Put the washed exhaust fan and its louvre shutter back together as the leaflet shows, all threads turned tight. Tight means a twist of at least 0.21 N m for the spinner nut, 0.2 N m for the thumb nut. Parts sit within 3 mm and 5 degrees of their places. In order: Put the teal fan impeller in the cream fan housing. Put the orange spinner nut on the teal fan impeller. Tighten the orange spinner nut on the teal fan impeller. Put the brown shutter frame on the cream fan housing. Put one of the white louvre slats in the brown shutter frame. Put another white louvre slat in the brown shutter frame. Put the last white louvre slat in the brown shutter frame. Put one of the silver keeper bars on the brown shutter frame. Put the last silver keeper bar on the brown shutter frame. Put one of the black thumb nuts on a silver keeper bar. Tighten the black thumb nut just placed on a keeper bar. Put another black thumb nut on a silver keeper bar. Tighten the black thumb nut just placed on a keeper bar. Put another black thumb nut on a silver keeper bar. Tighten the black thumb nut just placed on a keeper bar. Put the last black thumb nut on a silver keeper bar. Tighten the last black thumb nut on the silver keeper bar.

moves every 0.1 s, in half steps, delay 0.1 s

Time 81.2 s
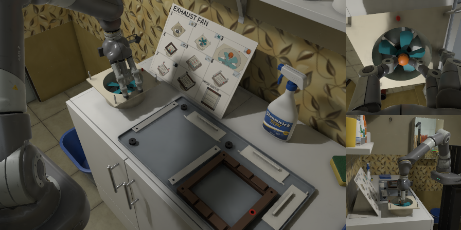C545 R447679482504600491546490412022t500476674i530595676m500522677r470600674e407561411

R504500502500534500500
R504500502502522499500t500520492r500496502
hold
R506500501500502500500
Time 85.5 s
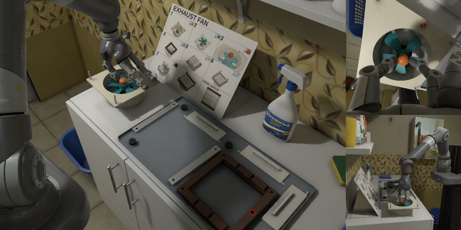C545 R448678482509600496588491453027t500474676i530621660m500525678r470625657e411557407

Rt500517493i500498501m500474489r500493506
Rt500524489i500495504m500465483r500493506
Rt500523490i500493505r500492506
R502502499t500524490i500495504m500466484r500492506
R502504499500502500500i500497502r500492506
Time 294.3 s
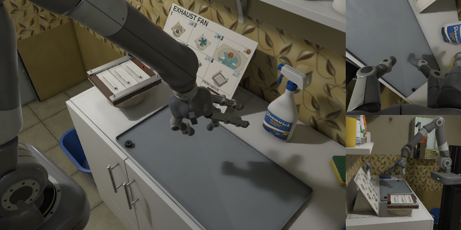C545 R518660397525595517596473509035t500469676i530625657m500528678r470624657e438527351

R554516408487476500500
R551516407487476500500
R553518406488476502500
R553520406488476504500
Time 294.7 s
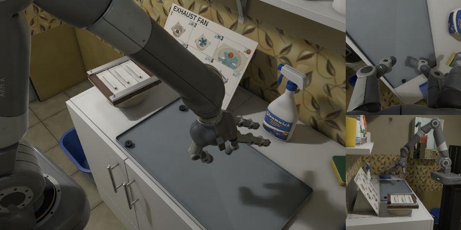C545 R531664374522597512592475532035t500469676i530625657m500528678r470624657e449529347

R555520406489476506500
R554520408491476508500
R552522409490476510500
R552524409490476510500
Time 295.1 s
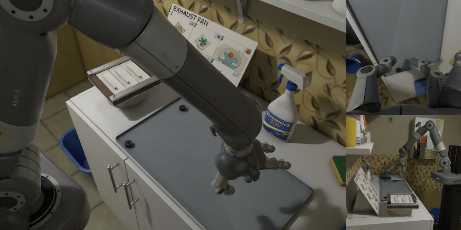C545 R543669353514599508585484550035t500469676i530625657m500528678r470624657e462535343

R549528414492478509500
R542534425493482508500
R531536446497486505500
R519536469497492503500
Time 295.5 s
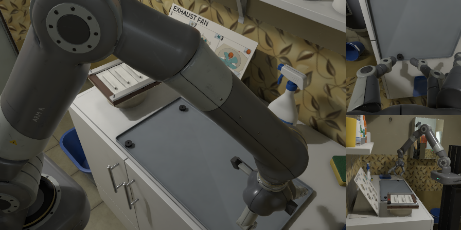C545 R553676335506600505577493564035t500469676i530625657m500528678r470624657e476543338

R507526487
R502512496
R498502501500500500500
hold
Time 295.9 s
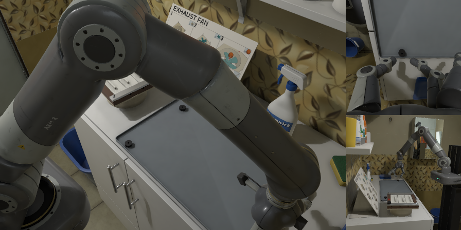C545 R555681333505600504575494566035t500469676i530625657m500528678r470624657e478545338

hold
R500520500
R500540500
R500548500
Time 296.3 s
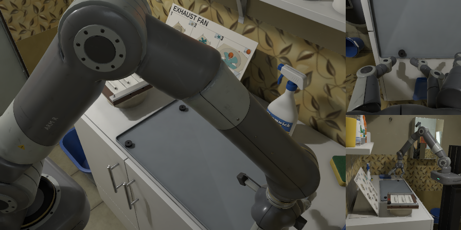C545 R554683333504600504575494566035t500469676i530625657m500528678r470624657e481547338

R498542501
R498530501
R500520500
R500512500
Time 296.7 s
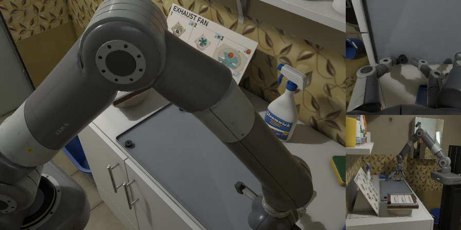C545 R554691333504600504575494566035t500469676i530625657m500528678r470624657e484550337

R499508498
hold
Rt500499500
Rt500505500m500495500
hold
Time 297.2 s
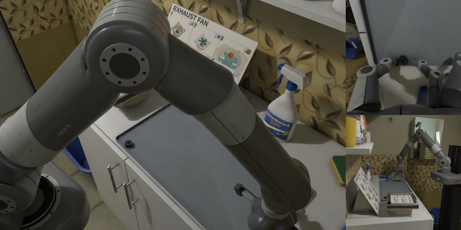C545 R554693333504600504575494566034t500470676i530625657m500528678r470624657e485551337

Rm500495500
Rt500505500m500494500
Rt500506500m500495500
Rm500495500
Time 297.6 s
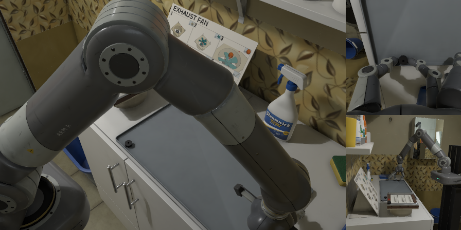C545 R554693333504600504575494566027t500472676i530625657m500523678r470624657e485551337

Rt500506500
Rt500503499i500500501m500497499
Rt500506498i500496504m500492497r500496504
Rt500508497i500493506m500490496r500493506
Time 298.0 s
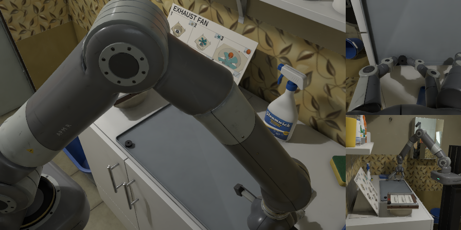C545 R554692332504600504575495565023t500473677i530625657m500519678r470624657e485551338

R503502503i500491508m500492497r500493506
R503494503i500490508r500492506
R501486502i500493505m500492498r500492506
R500480500i500493505m500492497r500492506
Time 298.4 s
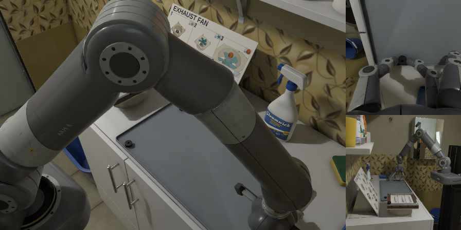C545 R555692333504600504575494566021t500474676i530614666m500519678r470616664e485551338

R500476500m500491497r500492505
R500470500i500496503r500492505
R500466500r500492505
R500466500i500498501r500492505
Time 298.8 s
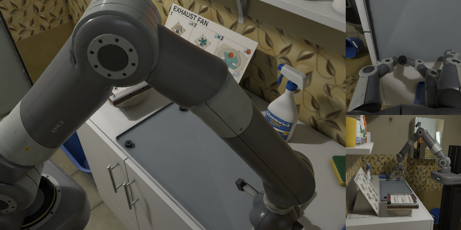C545 R554685333505600504575494566021t500474676i530608671m500519678r470605671e481547337

R500476500
hold
Ri500498501r500499500
Ri500497502
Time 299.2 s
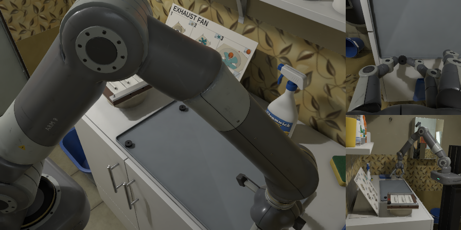C545 R554682333505600504575494566021t500474676i530606671m500519678r470599675e479546338

hold
R493494513500496497500i500497501r500497501
R482486535499490493500i500499500
R470476558500482490500
R461468575500478487500i500496502r500497501
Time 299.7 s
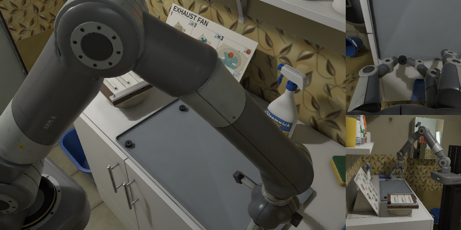C545 R552680338508600504571491570021t500474676i530602673m500519678r470597675e474542339

R455466585501474486500
R452466587500474487500
R452468587498474488500
R455470588500474490500i500498501
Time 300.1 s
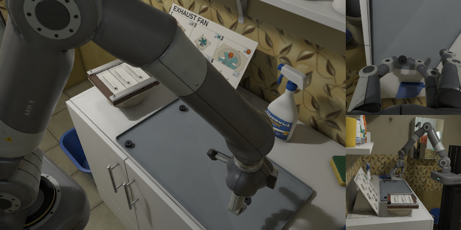C545 R544673354516598507557485581021t500474676i530599675m500519678r470595676e463535342

R454472589500472490500
R455472588500472490500
R454474589499474493500
R455476591499474496500
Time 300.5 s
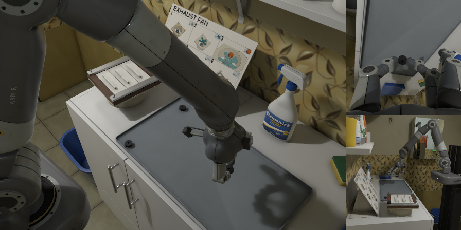C545 R532666376523597510535482592021t500474676i530597676m500519678r470595676e449529346

R455478591499474496500
R455480591499472496500
R454482589500472497500
R455482591500472497500
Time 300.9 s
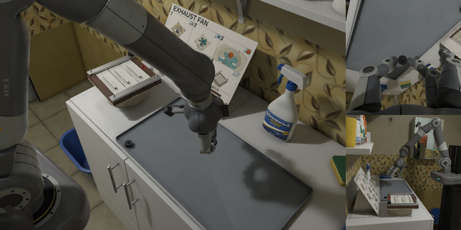C545 R522661396524596514515482597021t500474676i530597676m500519678r470595676e443528349

R455482591499472498500
R455484591498472501500
R455486591498472501500
R455488593498472501500
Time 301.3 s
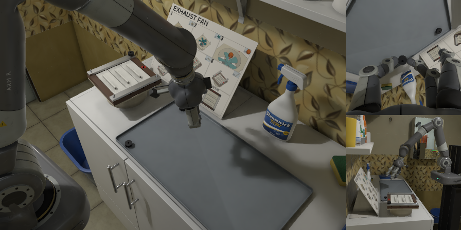C545 R512658417521596518494483598021t500474676i530597676m500519678r470595676e441528353

R455490593497472503500
R455490593495472504500
R456490592493472503500
R455492591494472505500
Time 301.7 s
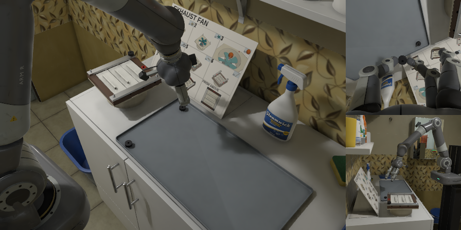C545 R502655437516597518473487595021t500474676i530597676m500519678r470595676e444531361

R455494593492472506500
R455496593491472508500
R455498593492472509500
R457500594490472510500
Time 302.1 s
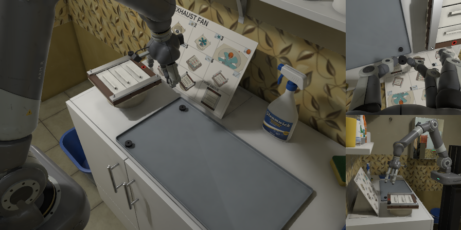C545 R491654458507599514454491588021t500474676i530597676m500519678r470595676e449537373

R460504587490474510500
R463512579492476512500
R473520558495482509500
R485526533497490505500
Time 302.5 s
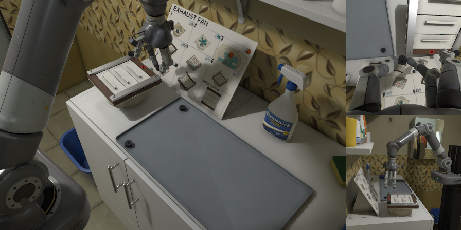C545 R482656476497600507438493578021t500474676i530597676m500519678r470595676e455548387

R493522513
R498510504
hold
hold
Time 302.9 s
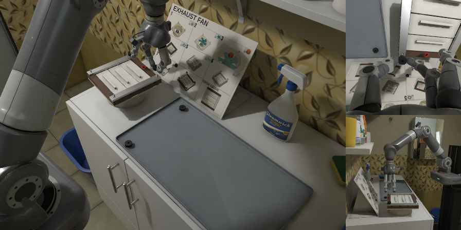C545 R481659479496600505436493577021t500474676i530597676m500519678r470595676e456550389

R498516501
R497532503
R498532501
R500520500
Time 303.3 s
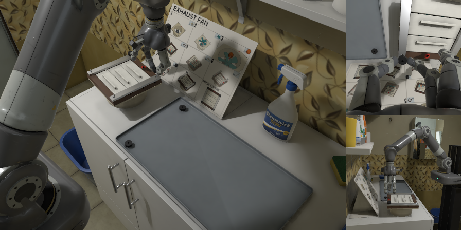C545 R480663479496600505436493577021t500474676i530597676m500519678r470595676e456552390

R500512500
R500510500
R498512501500498500500
R498512501
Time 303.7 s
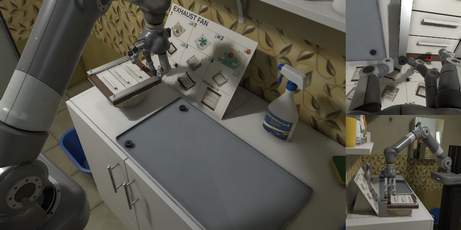C545 R481667479496600505436493577021t500475676i530597676m500519678r470595676e457553391

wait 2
Rt500503499m500496499
Rt500501500m500499500
Rt500499500m500502500
Rt500497500m500503500
Rt500496500m500504500
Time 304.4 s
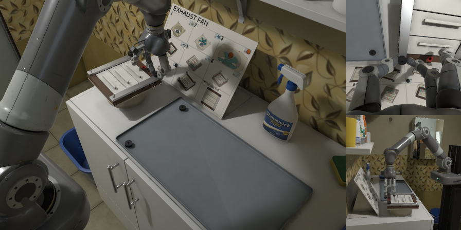C545 R481667479496600505436493576022t500473676i530597676m500519678r470595676e457553392

Rm500504500
Rt500497500
Rt500499500i500502499m500502500r500502499
Rt500501500i500514492m500503500r500515492
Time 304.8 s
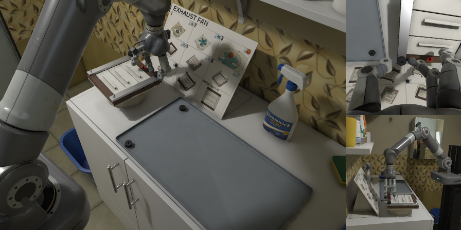C545 R480668479496600505435493576031t500469676i530597676m500523678r470595676e457553392

Rt500502500i500517490r500520489
Ri500516490r500520488
Ri500513490r500517488
Ri500511491
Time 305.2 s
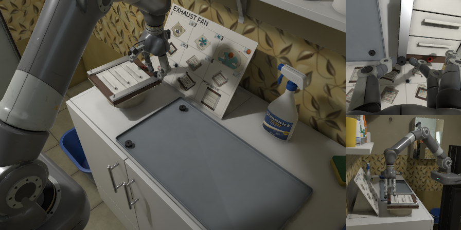C545 R480668479496600505436493576032t500471676i530614666m500526678r470614665e457553392

R502500499499500498500
R503498497495500497500
R504498499495500497500t500506500i500503497m500495500r500503498
R503500500
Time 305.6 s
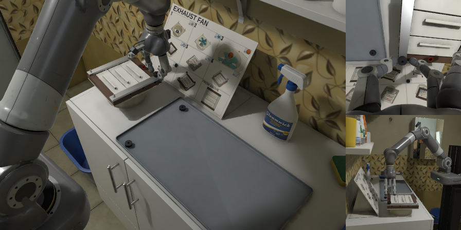C545 R481668479497600504435495576032t500471676i530623659m500526678r470622659e457553392

Rt500506500m500495500
Rt500502500m500495500
Rt500503499i500499501m500496499r500500499
Rt500505498i500496504m500492497r500497503
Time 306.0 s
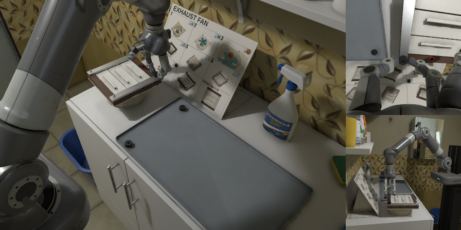C545 R481668479498600503435496576023t500476676i530624657m500522679r470623658e456554393

R500500500500524500500t500506498i500493506r500492506
R499500498500564500500t500508498i500492506m500491497r500491507
R499498498500590500500t500507498i500492506r500492506
R499498498500596500500i500492506r500492505
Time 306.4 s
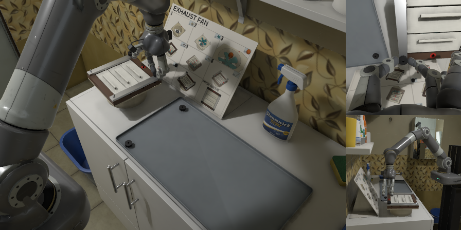C545 R481668479499600503463496593021t500477676i530617663m500521678r470615665e453553394

R498500501500598500500i500492505m500490497r500492505
R498500501500598500500i500492505r500492505
R498498501500598500500i500492505r500492505
R498498501499598498500i500492505r500493504
